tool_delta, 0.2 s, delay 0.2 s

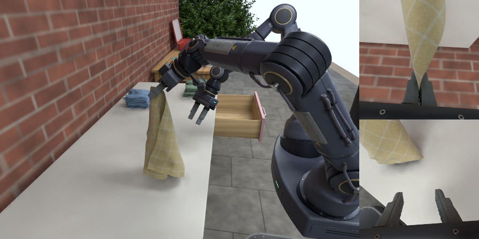R 54 471 917, -49 83 -28, -52 -1 86, 50. L -99 281 737, -73 66 17, -23 0 -97, 2. Base. Camera 1457, -1 46 89, 100 3 0

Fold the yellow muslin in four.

R499515503505488493500 L549508498500505500501
